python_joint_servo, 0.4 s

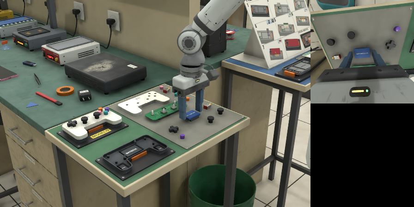R joints -42 36 104 0 40 31, 456 357 25, 0 0 -100, -20 98 0, 60. Torso joints 499. Camera -395 972 569, 78 -45 -44, -51 -86 -3
arm.servo_j([-0.734, 0.630, 1.811, -0.002, 0.703, 0.537])
arm.gripper.move(0.060)
torso.move(0.499)

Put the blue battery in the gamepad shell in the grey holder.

arm.servo_j([-0.734, 0.631, 1.810, -0.001, 0.704, 0.537])
arm.gripper.move(0.040)
